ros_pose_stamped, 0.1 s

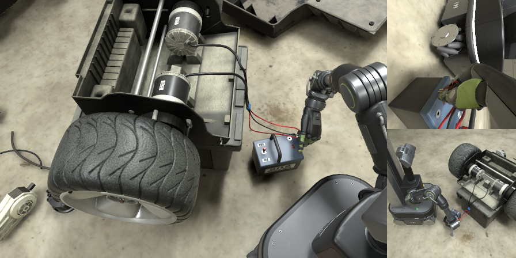R 359 -208 137, 25 46 -85, -88 47 0, 0, tips 29 45 112, 25 71 114, 6 50 63, -12 48 56, -37 112 79. Camera 172 295 1119, 42 -23 -88, -63 -77 -10
pose: {position: {x: 0.3591, y: -0.2080, z: 0.1367}, orientation: {x: -0.493, y: 0.825, z: 0.140, w: 0.237}}
gripper: {position: 0.0000}
thumb: {thumb_x: 0.0286, thumb_y: 0.0449, thumb_z: 0.1125}
index: {index_x: 0.0247, index_y: 0.0712, index_z: 0.1138}
middle: {middle_x: 0.0062, middle_y: 0.0500, middle_z: 0.0629}
ring: {ring_x: -0.0117, ring_y: 0.0478, ring_z: 0.0565}
little: {little_x: -0.0374, little_y: 0.1116, little_z: 0.0792}

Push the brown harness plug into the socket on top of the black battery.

pose: {position: {x: 0.3595, y: -0.2062, z: 0.1369}, orientation: {x: -0.492, y: 0.825, z: 0.142, w: 0.240}}
thumb: {thumb_x: 0.0284, thumb_y: 0.0660, thumb_z: 0.1016}
index: {index_x: 0.0235, index_y: 0.0565, index_z: 0.1117}
middle: {middle_x: 0.0064, middle_y: 0.0499, middle_z: 0.0626}
little: {little_x: -0.0373, little_y: 0.1117, little_z: 0.0793}
